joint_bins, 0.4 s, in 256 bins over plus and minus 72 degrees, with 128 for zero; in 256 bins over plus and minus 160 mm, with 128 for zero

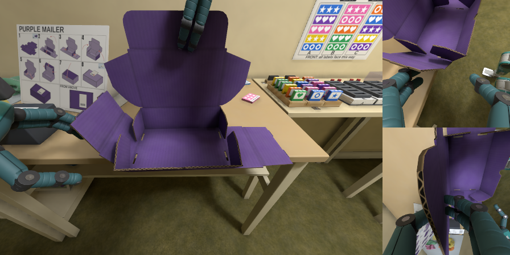R joints 82 26 -41 74 74 -95 -125, 548 10 999, 7 32 -95, -100 -1 -7, 0, tips 0 -11 143, 12 2 144, -12 2 144. L joints 35 85 -52 131 67 -32 72, 366 209 851, 34 -53 -78, -93 -31 -20, 84, tips 0 51 145, 12 -51 146, -12 -50 147. Torso joints 477. Base. Head 0 38. Camera 194 0 1043, 79 0 -62, 0 -100 0

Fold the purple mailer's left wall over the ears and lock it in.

128 128 128 128 128 128 128 0 128 128 128 128 128 128 128 128 128 120 100 134 145 63 76 170 169 128 128 128 128 128 128 128 128 128 129 128 128 128 128 128
